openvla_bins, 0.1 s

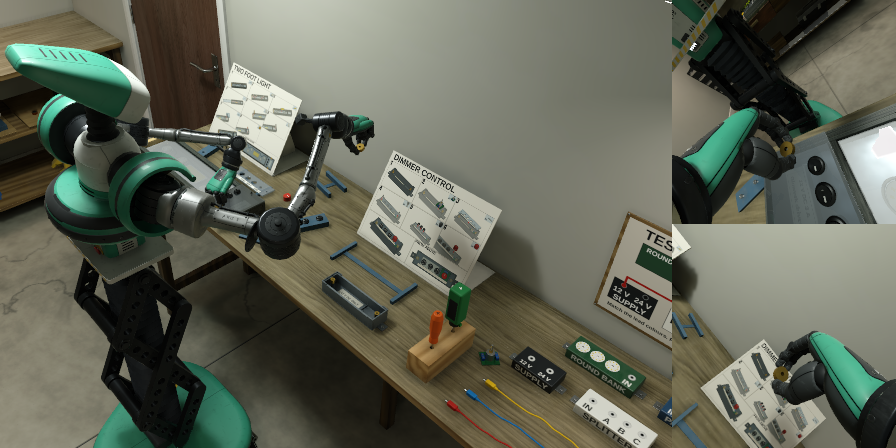R 64 -217 1790, 26 61 75, 43 -77 47, 18, tips 15 29 124, 23 62 125, 7 63 125, -10 43 56, -22 42 51. L -389 -63 2131, 0 78 62, 62 -49 62, 17, tips 16 -30 124, 24 -62 125, 6 -63 125, -10 -42 56, -22 -42 51. Base. Camera 2232, 2 -78 -62

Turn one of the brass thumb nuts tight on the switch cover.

128 128 128 128 128 128 7 128 128 128 128 128 128 128 128 128 128 128 128 128 128 128 128 128 128 128 131 131 6 128 128 128 128 128 128 128 128 128 128 128 128 128 128 128 128 128 128
